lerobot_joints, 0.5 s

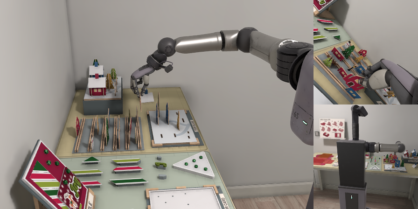R joints 80 90 95 91 -92 -46 2, 494 -450 151, 3 0 -100, 100 0 3, 0, tips 12 33 105, 19 44 106, 5 44 106, -8 36 48. Torso joints 787. Base. Camera 550 622 614, -10 -90 -43, -99 11 1
{"j1.pos": 80.0, "j2.pos": 89.5, "j3.pos": 94.6, "j4.pos": 91.0, "j5.pos": -91.8, "j6.pos": -46.1, "j7.pos": 2.2, "grip.pos": 0, "thumb_x.pos": 12.3, "thumb_y.pos": 33.0, "thumb_z.pos": 104.6, "index_x.pos": 19.3, "index_y.pos": 44.0, "index_z.pos": 106.0, "middle_x.pos": 4.9, "middle_y.pos": 44.2, "middle_z.pos": 105.6, "ring_x.pos": -8.4, "ring_y.pos": 35.7, "ring_z.pos": 47.6, "t1.pos": 786.9, "forward.pos": 0.0, "left.pos": 0.0, "turn_left.pos": 0.0}

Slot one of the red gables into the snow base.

{"j1.pos": 72.0, "j2.pos": 109.4, "j3.pos": 90.9, "j4.pos": 121.7, "j5.pos": -107.8, "j6.pos": -34.6, "j7.pos": 22.3, "grip.pos": 0, "thumb_x.pos": 13.6, "thumb_y.pos": 44.5, "thumb_z.pos": 100.7, "index_x.pos": 18.8, "index_y.pos": 38.2, "index_z.pos": 103.9, "middle_x.pos": 4.6, "middle_y.pos": 38.4, "middle_z.pos": 102.8, "ring_x.pos": -8.4, "ring_y.pos": 35.2, "ring_z.pos": 48.3, "t1.pos": 788.9, "forward.pos": 0.2, "left.pos": -0.1, "turn_left.pos": 0.0}
